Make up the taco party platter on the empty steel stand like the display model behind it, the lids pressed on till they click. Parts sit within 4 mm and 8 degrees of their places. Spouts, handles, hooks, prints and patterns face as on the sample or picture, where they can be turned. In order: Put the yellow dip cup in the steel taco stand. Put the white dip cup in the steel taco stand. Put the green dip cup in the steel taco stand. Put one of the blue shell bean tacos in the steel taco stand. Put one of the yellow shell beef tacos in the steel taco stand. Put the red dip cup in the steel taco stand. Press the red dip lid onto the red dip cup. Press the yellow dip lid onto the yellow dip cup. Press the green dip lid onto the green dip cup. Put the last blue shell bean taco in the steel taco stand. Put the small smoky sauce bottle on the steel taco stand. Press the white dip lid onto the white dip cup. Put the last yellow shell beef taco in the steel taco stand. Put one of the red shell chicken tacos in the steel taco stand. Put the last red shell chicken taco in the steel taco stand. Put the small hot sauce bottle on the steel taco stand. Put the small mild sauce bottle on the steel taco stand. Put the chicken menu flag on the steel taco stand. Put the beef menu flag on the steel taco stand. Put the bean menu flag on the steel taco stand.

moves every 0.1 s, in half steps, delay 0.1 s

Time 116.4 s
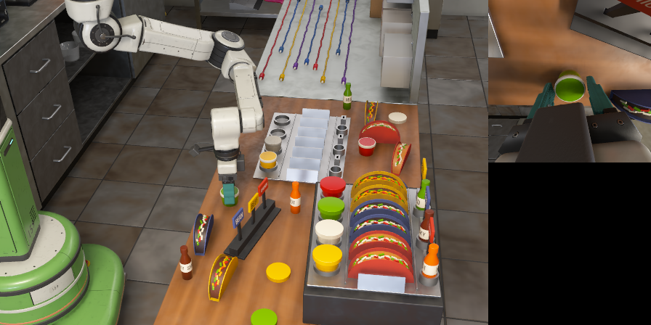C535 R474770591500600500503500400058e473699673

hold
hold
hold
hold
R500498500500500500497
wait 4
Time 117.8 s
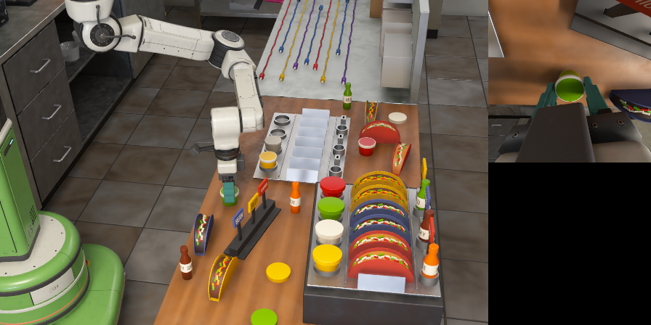C535 R474769591500600500503500400051e473698673

R520444545
R533442575e485454573
R541450597e474454588
R547460607e463458593
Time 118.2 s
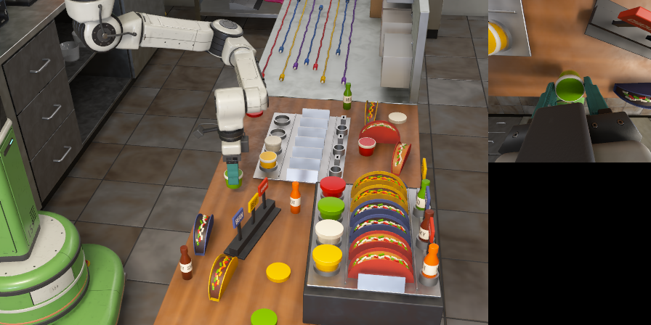C535 R479758601500600500503500400051e471691683

R549466610
R551472611
R550476613
R550480613e449472567
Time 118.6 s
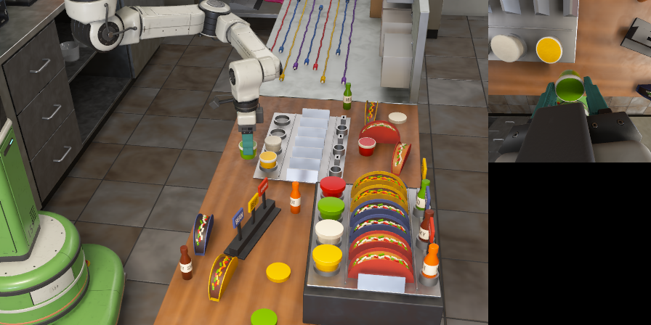C535 R490750627500600500503500400051e459683706

R549484614
R550490613
R552500613
R549516608e464502530
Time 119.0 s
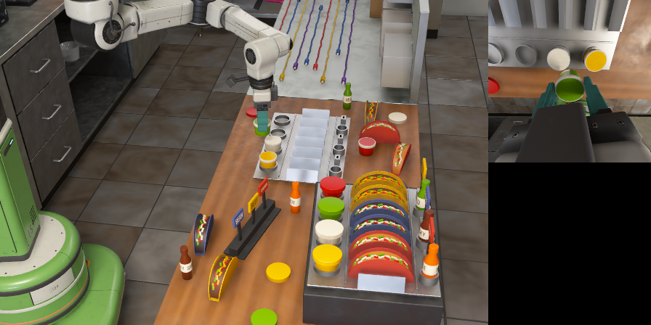C535 R500748649500600500503500400051e451680715

R544532598e471508522
R532550572e482520511
R520562547e491528501
R509554522
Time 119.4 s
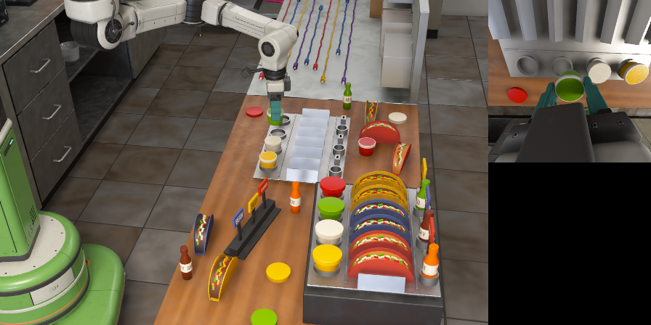C535 R509754669500600499503499400051e445682720

R504536508
R500516500
hold
hold
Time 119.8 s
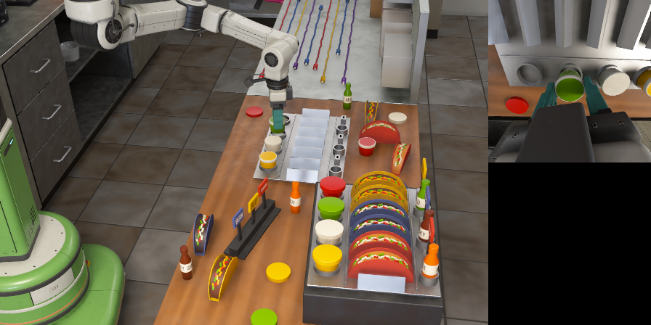C535 R510763672500600500503500400051e444687719

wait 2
R500502500
R500504500
R500508500
R500508500
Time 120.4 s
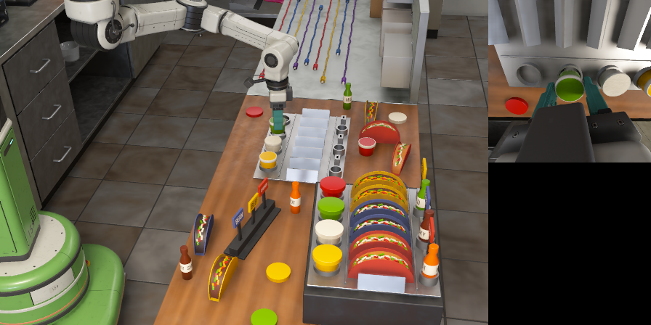C535 R510763672500600500503500400051e444687719

R500508500
R500508500
R498508499
R498508499
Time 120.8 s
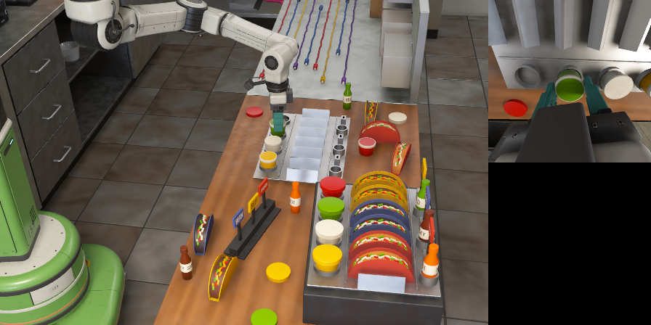C535 R511765672500600500503500400051e444688719

R500508500
R500508500
R500506500
hold
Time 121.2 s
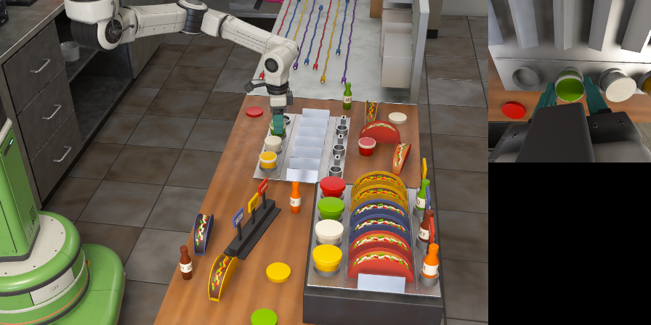C535 R510767672500600500503500400051e444690718

hold
R498500499500500500510
hold
R500500500
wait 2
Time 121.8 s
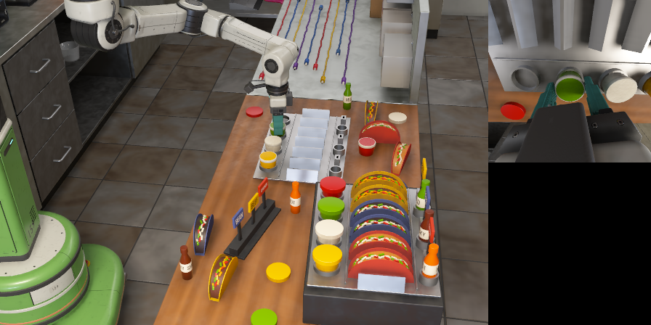C535 R510768672500600500503500400061e444690718

hold
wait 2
R500486500
R499472497
R496460492500502500500
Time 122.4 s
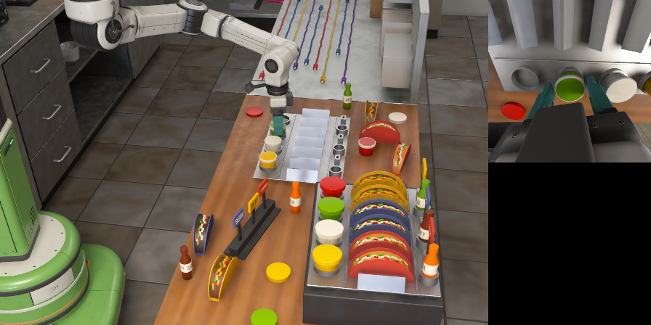C535 R510767672500600500503500400061e444689718

R493458485500506500500e502472505
R483462462500516500500e511474498
R473470438500526500500e515482493
R461476410500538500500e525488483
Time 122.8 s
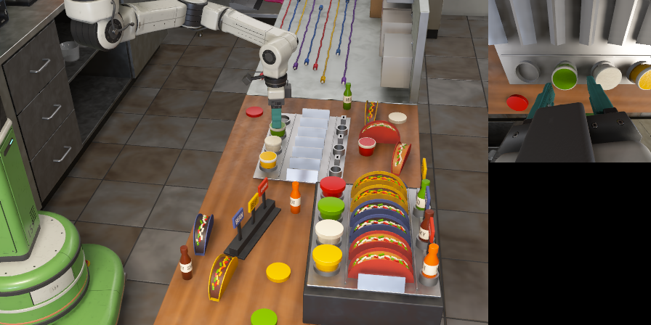C535 R509759668500600500497500400061e445684719

R454476395500544500500e534488474
R450482387500548500500e542492464
R449486385500548500500e547496455
R450488383499548502500e552498446
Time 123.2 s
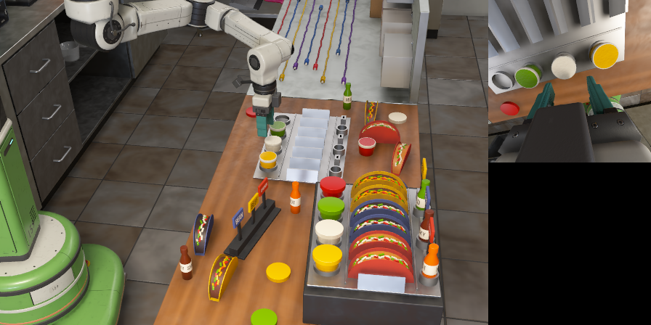C535 R499754647500600500467500406061e452682714

R450488383499550502500e556500435
R447490384500550500500e557498427
R448492382500548500500e558498418
R450494383500548500500e555502407
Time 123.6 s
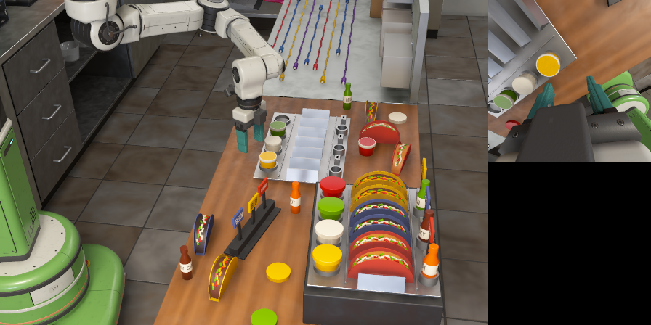C535 R487751619500600500431500427061e467681695

R450492383500550500500e551502401
R450494383500550500500e546502391
R448496382499548502500e540502385
R448498382497548501500e532502384
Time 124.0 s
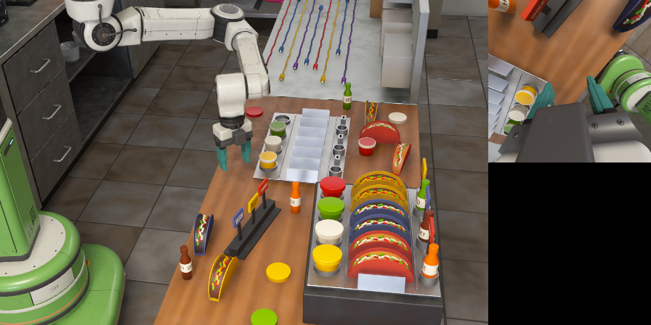C535 R476750593500600501410500457061e478682672

R449498385498550499500e522504381
R451502386498548499500e514504380
R451506390500546500500e506500379
R458512407500540500500
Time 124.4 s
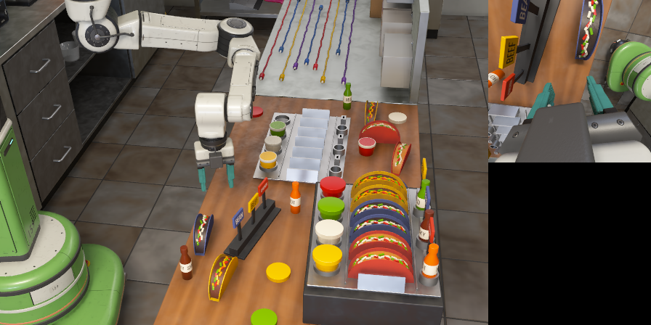C535 R465751569500600500400500492061e481682646

R466516427498532499500
R478520452498520499500
R490518475500510500500
R497512490
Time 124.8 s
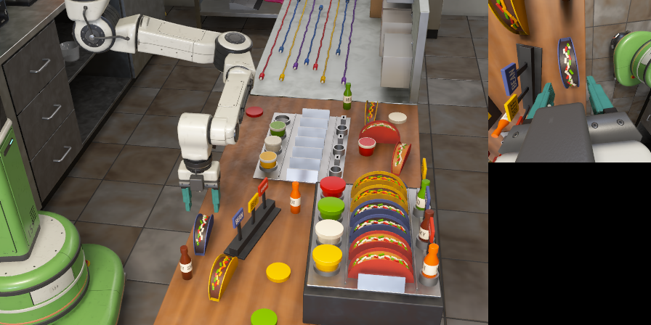C535 R459754555500600500401500512061e480684634

hold
hold
hold
R500506500500500500484
R500516500
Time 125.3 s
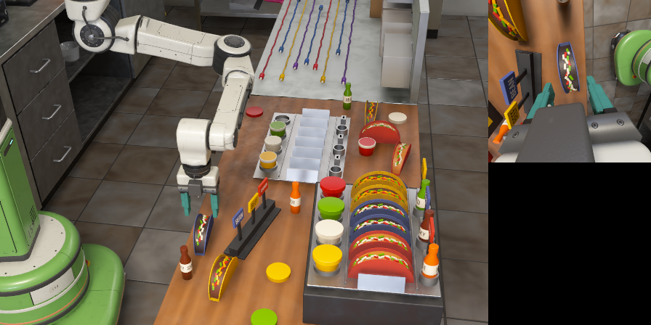C535 R459755554500600500401500513061e479685633

R500532500
R500540500
R500536500
R498524499e498508499
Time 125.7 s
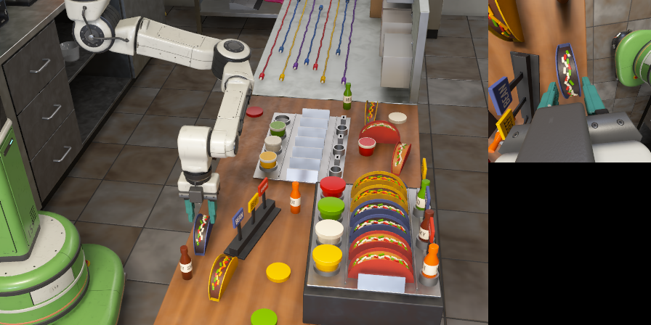C535 R459762554500600500401500513045e478690633

R500510500
R500502500
hold
hold
R500498500498500499494
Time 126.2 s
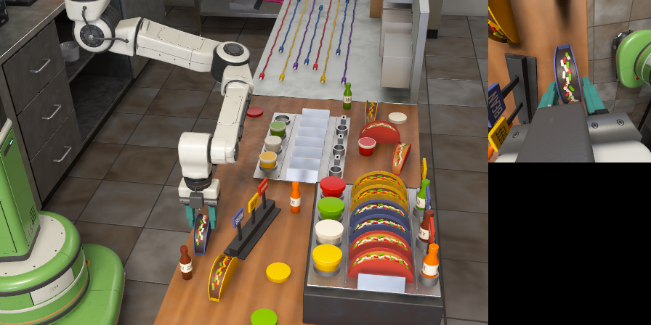C535 R459765554500600500401500513045e478690632

hold
R500500500500500500500
R500500500
hold
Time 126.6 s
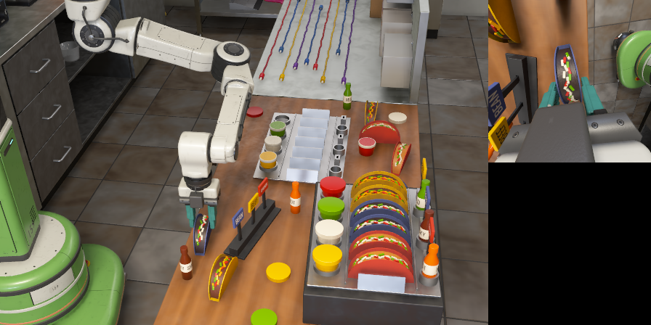C535 R459765554500600500401500513039e478690633

hold
hold
hold
R500498500500500500497
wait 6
R500488500
